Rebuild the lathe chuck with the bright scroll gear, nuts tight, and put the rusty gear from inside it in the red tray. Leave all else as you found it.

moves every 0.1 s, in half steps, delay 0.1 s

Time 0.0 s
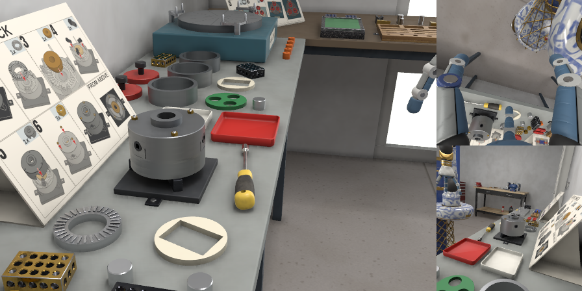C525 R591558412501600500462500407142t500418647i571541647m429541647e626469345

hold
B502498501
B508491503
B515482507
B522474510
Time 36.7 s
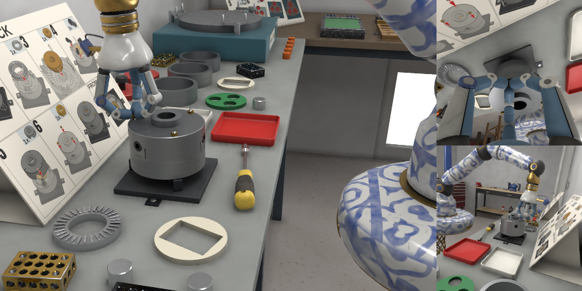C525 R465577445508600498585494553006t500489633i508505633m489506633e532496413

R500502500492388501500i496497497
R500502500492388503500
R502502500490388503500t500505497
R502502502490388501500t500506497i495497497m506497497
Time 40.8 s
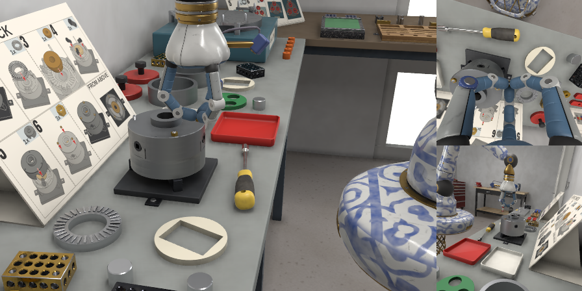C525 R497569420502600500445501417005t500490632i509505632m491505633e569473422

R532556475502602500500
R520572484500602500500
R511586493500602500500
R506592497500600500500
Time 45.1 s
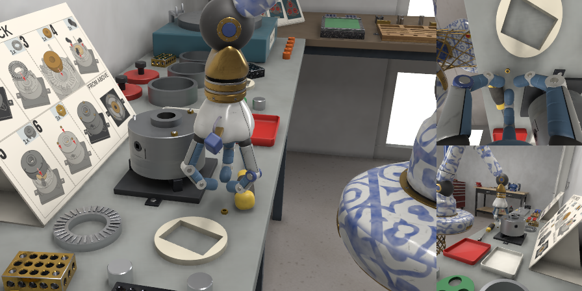C525 R503591415499600501425499566018t500483633i515508633m485508633e563474417

R451426535500538500500
R440438542500538500500
R436454547500540498500
R444484540500538498500
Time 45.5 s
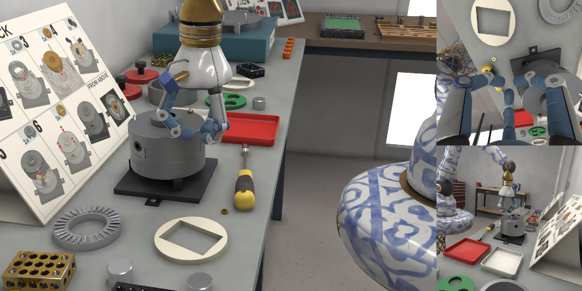C525 R493574422500600500447499585017t500483633i514508633m485508633e565474418

R459508530500534500500
R478520516500520502500
R493522507
R500518502
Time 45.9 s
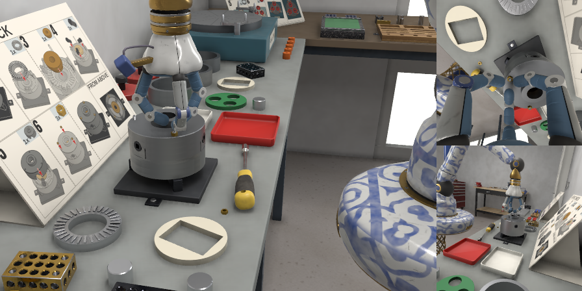C525 R484574428501600500469500595017t500483633i514508633m485508633e557477420

R502514500
R500508500
hold
hold
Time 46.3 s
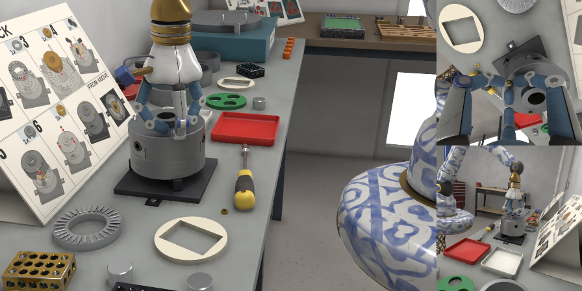C525 R484577428500600500469500595017t500483633i514508633m485508633e556478420

hold
R500502500
R500504500
R500506500
R502506500
R502506500
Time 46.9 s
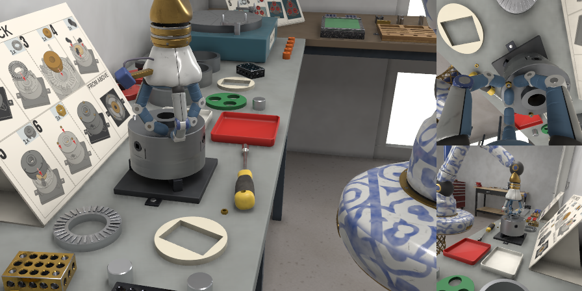C525 R484578428500600500469500595017t500483633i514508633m485508633e555478420

R500500500
hold
hold
Ri500501500
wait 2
R500494498510520503500
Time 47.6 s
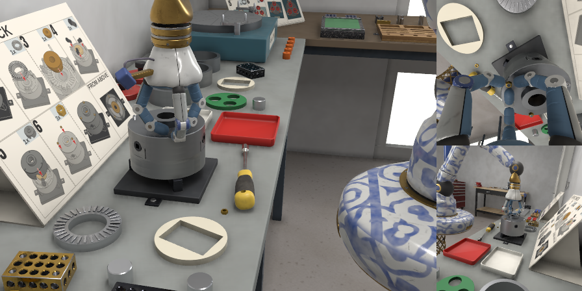C525 R484578428500600500469500595017t500483633i514508632m486508632e555478420

R500490498519542508500
R502492496515566511500
R502496500505588512500
R500500500501598512500
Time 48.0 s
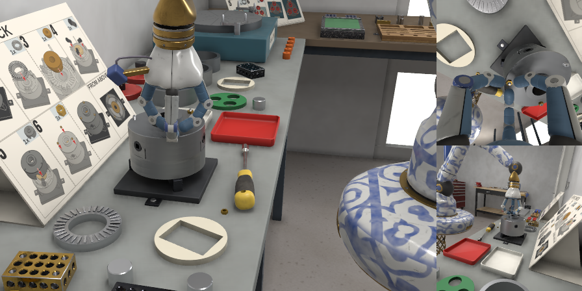C525 R484577428497599511508490599017t500483633i514509632m486508633e557477416

R500500500501600514500
R500500500501600514500
R500498498500596516500
R500500498499582514500
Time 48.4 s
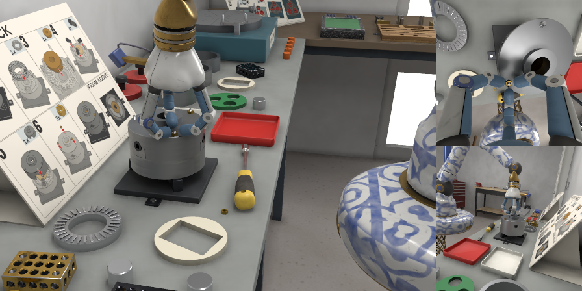C525 R484577428495599515581495559017t500483633i514509632m486508633e558477411

R500500500501566512500
R500502500501538506500
R500504500t500503500i498498500m503499500
Rt500505500i496497500m505498500
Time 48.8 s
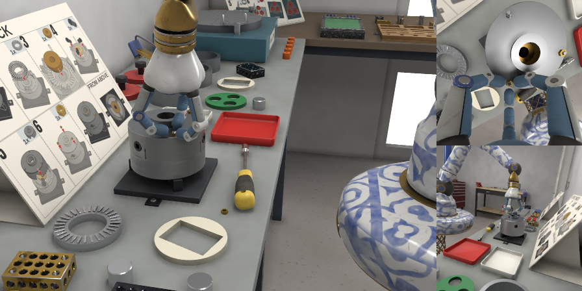C525 R484577428495598517595500531017t500484633i514509632m486508633e558477409

R500500500t500505500m505497500
Rt500505500i496498500m505497500
Rt500505500i496498500m505497500
Rt500505500i496498500m500500499
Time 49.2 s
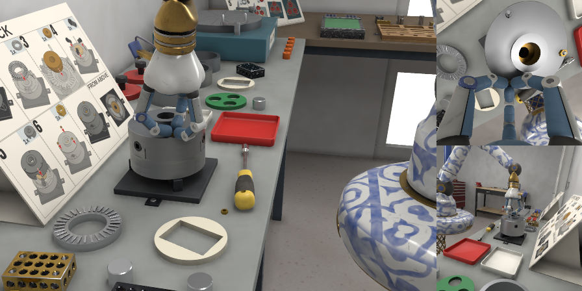C525 R484577428495598517595500531006t500490633i510506633m491505633e558477409

Rt500500499i499500500m501499499
Rt500503497i496497496m505497496
Rt500505495i493495493m508495494
Rt500506496i492495493m509495494
R500500500502492500500
R500500500503452492500t500505496i493496494m508496495
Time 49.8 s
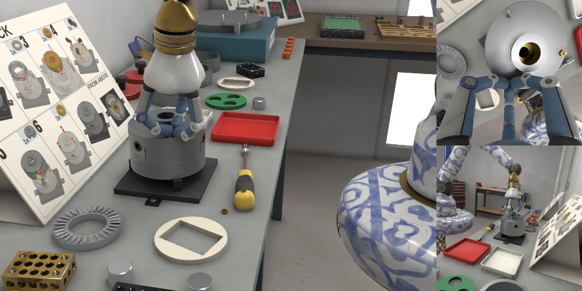C525 R484577428495598517595500531004t500491633i509505633m491505633e558477409

R500500500504410483500
R500500500506392481500
R500500500506388481500t500506496i492495493m509495494
R500500502506388481500i491494492m510494493
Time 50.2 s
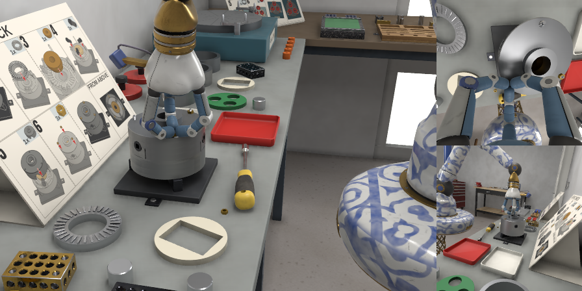C525 R484577428495598517563490577004t500491632i509506633m491505633e558477411

R500502502506390481500t500507496i490494492
R500502500506390481500
R500502500506388481500
R500502500506388481500
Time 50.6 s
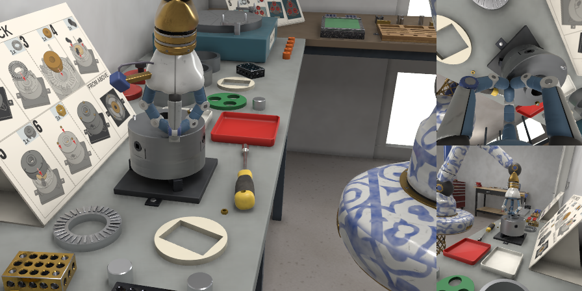C525 R484577428495598517470482594004t500491633i509506633m491505634e558477415

R500502500506388481500
R498502500508388481500
R498502500508388481500
R498502500506390481500
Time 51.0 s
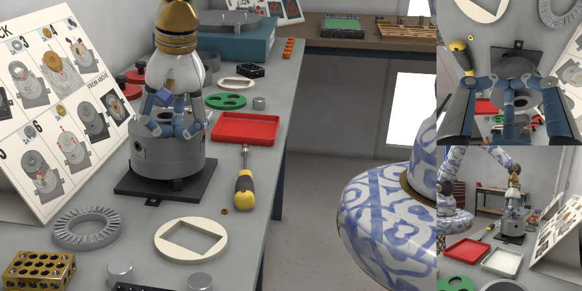C525 R484577428494598517412487546004t500491633i509506633m491505634e558476417

R498502500506390481500
R498502500506388481500
R498502500506388481500
R500502500506388481500
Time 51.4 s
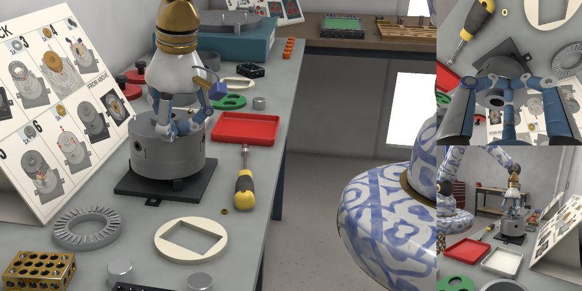C525 R484577428494598517407501463004t500490633i509505632m491505634e559477421

R500502498508388481500
R500504498508390481500
R500504498506390481500t500508494i492495493m511496492
R500502498506388481500
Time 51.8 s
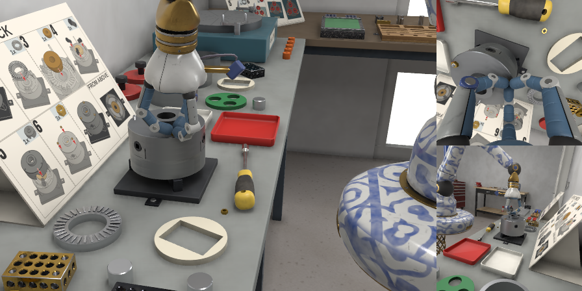C525 R484577428494598517468514407004t500490634i509505632m491504633e558477424

R500502498506388481500
R500502498506388481500
R500502498506396483500
R500502498503436490500
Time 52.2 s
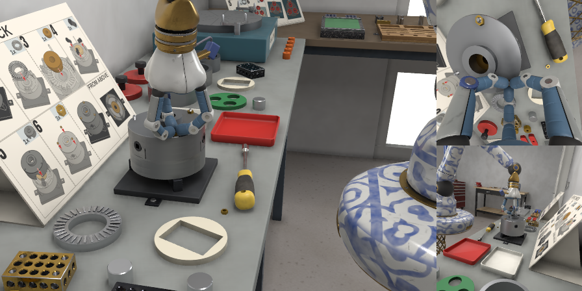C525 R484577428495598517552517416004t500490634i509505632m491504633e558477428

hold
hold
R500502498500500500500m510496494
hold
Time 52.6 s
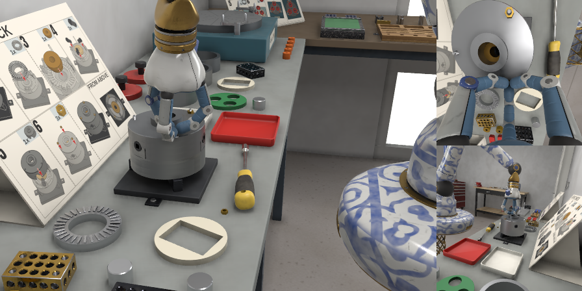C525 R484577428495599516574515435004t500490634i509505632m491505633e558478429

hold
R500502500498510502500t500506495i493496495m507497496
R502502502498524504500t500502499i497499499m503499499
R502500502497558508500t500499500i501500500m499500500
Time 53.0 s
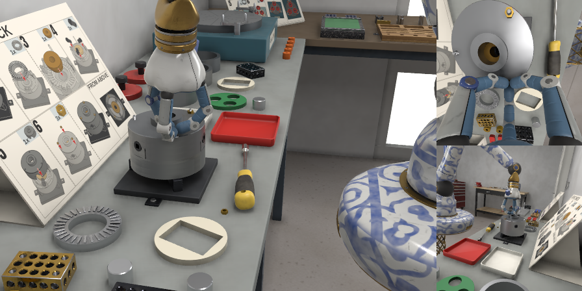C525 R484577428494599516571515431004t500490634i509505632m491505633e558477429

R500500502493594513500t500498500i501501500m499501500
R500500500494608517500t500497500i502501500m498501500
R500498500494610517500t500497500i503502500m498501500
R500498500494610517500t500495500i504502500m496502500
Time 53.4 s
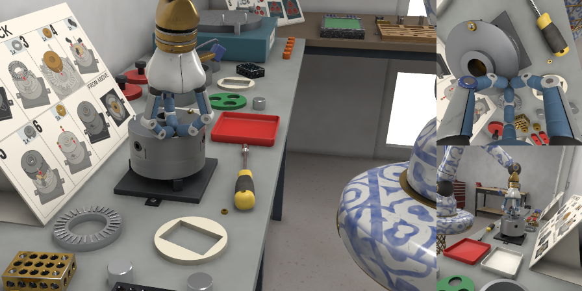C525 R484577429494599516519517403007t500488634i510505632m490506633e558477426

R500498500494610517500t500497499i502502500
R500500500494610517500i501501500m498501500
R500500500494610517500
R500500500494610519500
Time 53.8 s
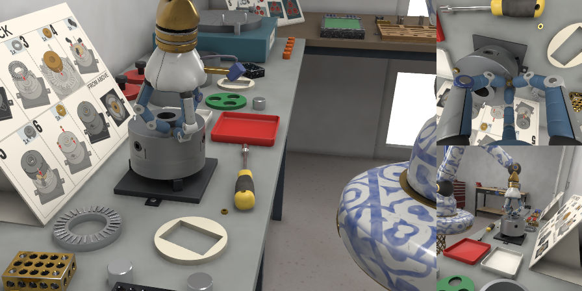C525 R484577429494598516438509422015t500484633i513507632m486507633e559477422

R500500500494610519500
R500500500492610517500
R500500502492610517500
R500500500494610519500
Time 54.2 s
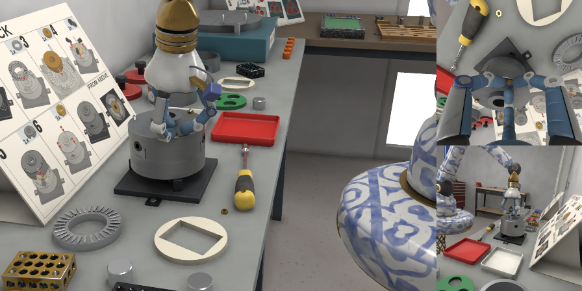C525 R484577429494598516400495495015t500484633i513507632m486507633e559476419

R500498500494610519500
R500498500494610517500e499500494
R500500502494610517500
R500500502494610519500
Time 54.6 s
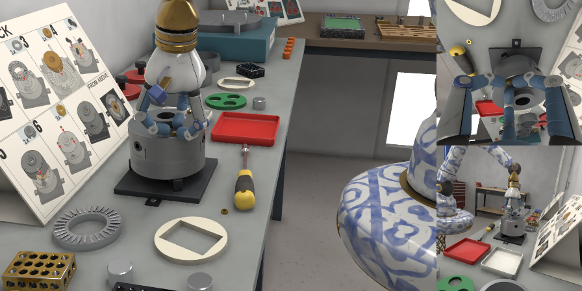C525 R484577429495598517432484572015t500484633i513507632m486507633e558476417

R500500500494610519500
R500500500494610519500
R500500500494610519500
R500498500492610519500
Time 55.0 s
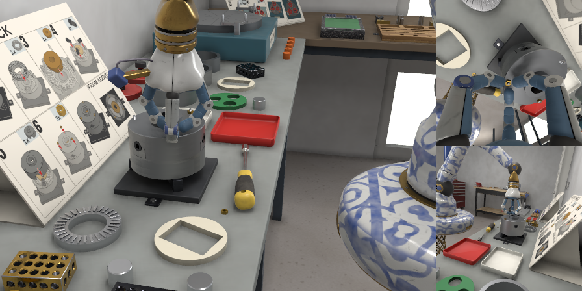C525 R484577429495598517522485596015t500484633i513507632m486507633e558477413

R500498500492610519500t500503500i498499500m503499500
R500502500494610519500t500506500i496498500m505498500
R500504500494602517500i496498500
R500502500497562510500t500505500i496498500m505497500
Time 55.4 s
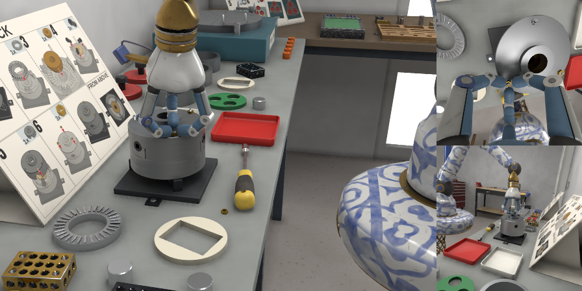C525 R484577429494599516583496556010t500487633i512507632m489506633e558477411

R500502500500512502500t500500499i496498500m500499499
R500502502503456492500i496498500m500499499
R500502502504410483500t500502499i499499499m503497498
R500502500506390481500t500505498i497498497m506497497
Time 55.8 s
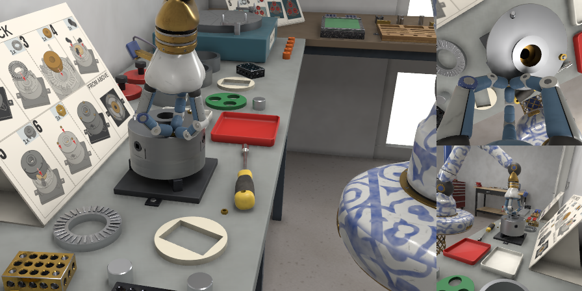C525 R484577429495598516589497545006t500488633i508505633m490506633e558477410

R500502500506386481500t500507497i495496495m509496495
R502502500506386481500t500507496i493495494m509495494
R502502502506386481500i492495493
R500502502506386481500
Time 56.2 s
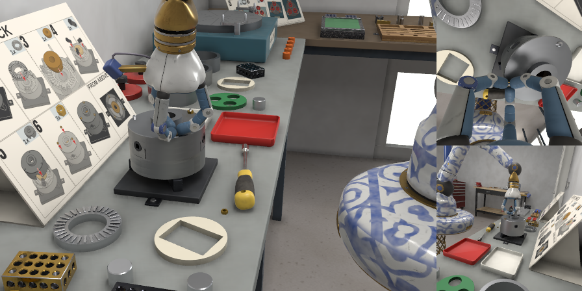C525 R484577428495599516524486596005t500489633i509505633m491507633e558477413

R500502502506386481500i491497493
R500502502504388483500
R500502502504388483500
R500502502506386481500
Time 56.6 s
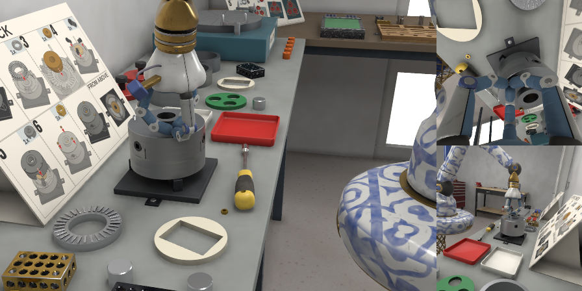C525 R484577428494599516442484580005t500490633i509504632m492507633e558477417

R500502502506386481500m506494495
R500502502506386483500
R500502502506388483500
R500502502506388483500
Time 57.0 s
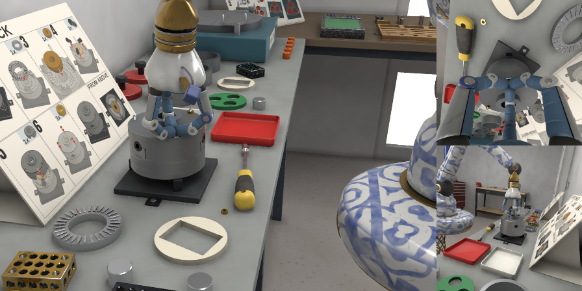C525 R484577428494599515400493506005t500490633i509504632m492506633e558477420

R500502502506386483500
R500502502506386483500
R500502502506386483500
R500502502504386483500
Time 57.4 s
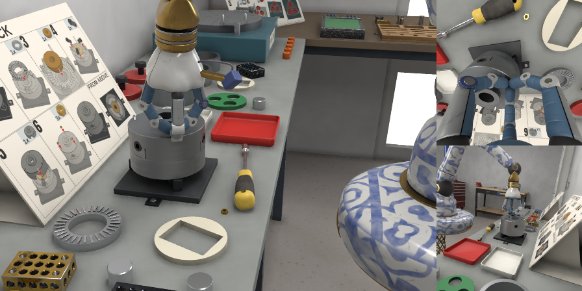C525 R484577428494599515430507429005t500490633i509504632m492506633e558477423

R500502502504386483500
R500502502506386483500i491498494m506494495
R500502502507386485500
R500502502505386485500
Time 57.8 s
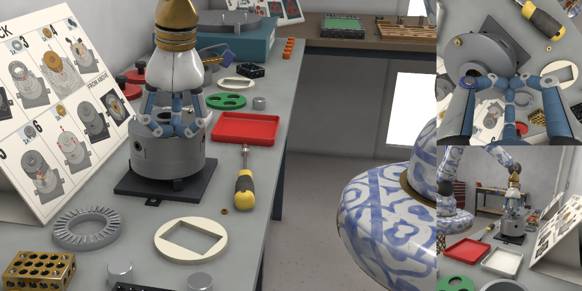C525 R484577428495599514510514402005t500490633i509504632m492506633e558477427

R500502502505394485500
R500502502503434492500
hold
hold
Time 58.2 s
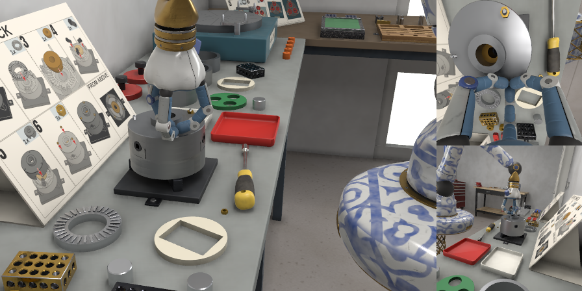C525 R484577429495599513574512434005t500490633i509505632m491506632e558478430

hold
R500502500500506500500t500503498i495499497m503497498
R500500500500520502500t500499500i499500500m501500500
R500500500497558506500i501501500m499500500
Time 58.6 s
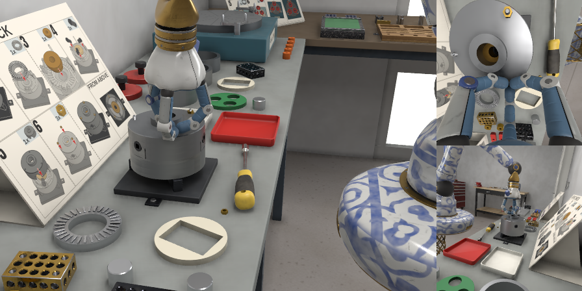C525 R484577429495599513572512432005t500490633i509505632m492506632e558478430

R500498502495594513500t500498500i502501500m498501500
R500498502495608515500t500497500i503501500m497501500
R500498500495610515500t500497500i503502500m497502500
R500500500493610513500t500497500
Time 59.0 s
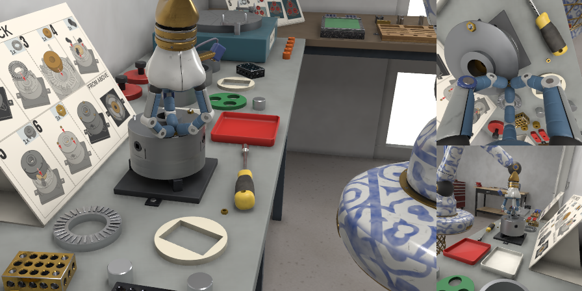C525 R484577429495599513519514403009t500488633i510505632m490507633e559477427

R500500500493610513500i502502500m498501500
R500498500495610515500m499500500
R500498500495610515500
R500500500493610515500
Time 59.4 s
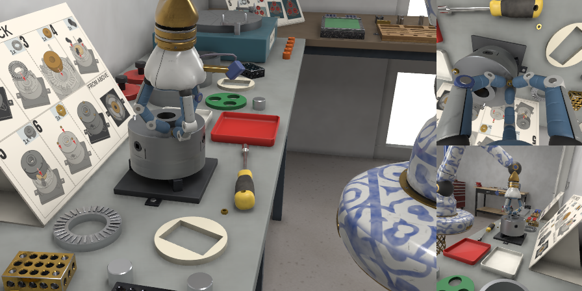C525 R484577429495599514438508422014t500485633i513507632m487508633e559477423

R498500500493610515500
R500500500493610515500
R500500502495610515500
R500500500495612515500e499500494
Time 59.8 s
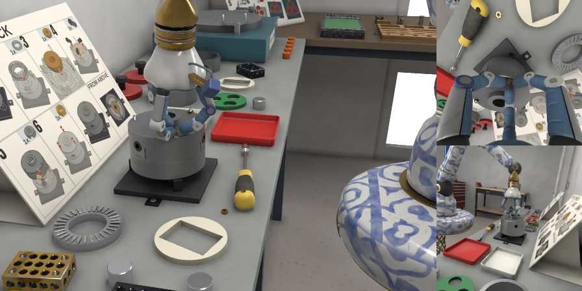C525 R484577429495599514400496495015t500485633i513508632m487508633e558477420

R500500500493610515500
R500500502493610515500
R500500500493610515500
R500500500493610515500
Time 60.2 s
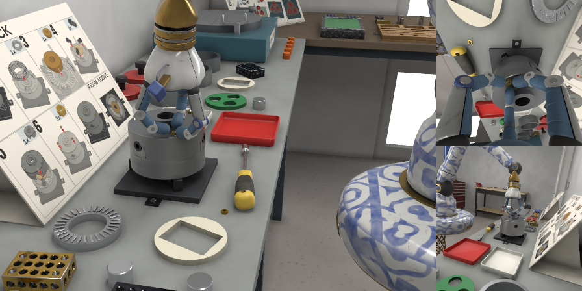C525 R484577429495599514432487572015t500485633i513508632m487508633e558477418

R500498500495610515500
R500498500495610515500
R500500500495610515500
R500500500494610517500
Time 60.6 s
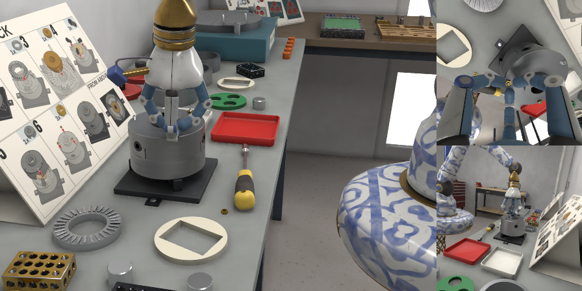C525 R484577429496599514511487598015t500485633i513508632m487508633e558477415

R500500500494610517500t500503500i498499501m502498500
R502500500495610515500t500506500i496498501m504497500
R500504500495604513500m504497500
R500502500497564508500t500505500i495497500m505497500
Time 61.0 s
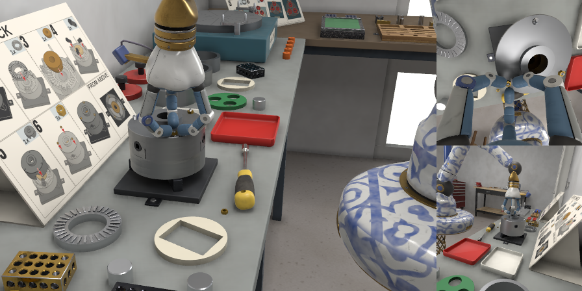C525 R484577429496599514582496556010t500488633i512507633m489507633e558477412

R500502502500512502500t500500499i495497499m500500499
R500502502503454494500t500499499i495497499m500500499
R500502502505410487500t500502498i498499498m503498498
R500502500505390485500t500505498i497497497m506497497
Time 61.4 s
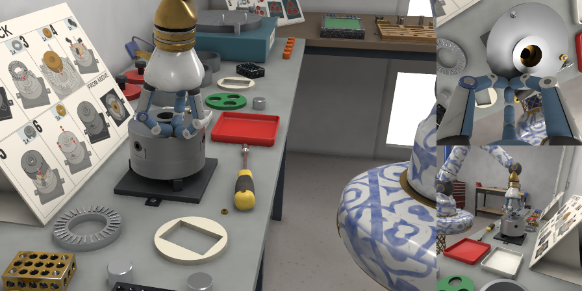C525 R484577429496599514589498545006t500489633i508505633m490506633e557477411

R500502500504384483500t500507497i496497496m508496496
R502502500504386483500i494496495
R500502502505386485500t500507496i492496494m507494495
R500502502505386485500
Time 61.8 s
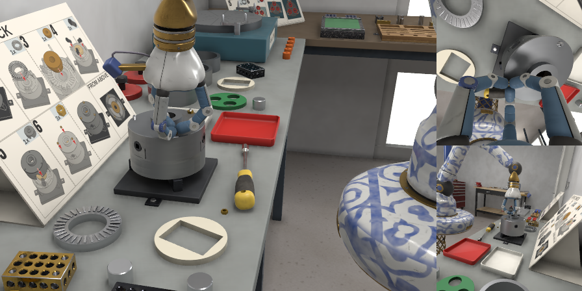C525 R484577428496599513514488598005t500490633i509504633m492507633e558477415

R502502502505386485500
R502502502505386485500
R502504502507384485500
R500504504507384485500
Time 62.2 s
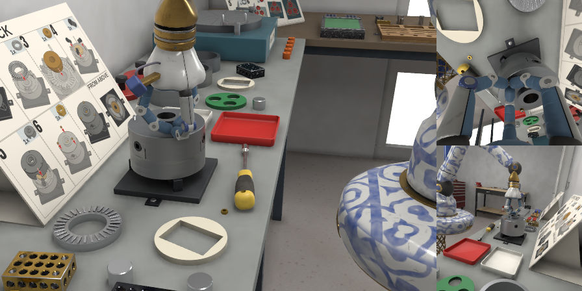C525 R484577428495599513442487580004t500490633i509504633m491506633e558477417

R500502504504386483500
R500504504505386485500
R500504504505386485500
R500504504505386485500
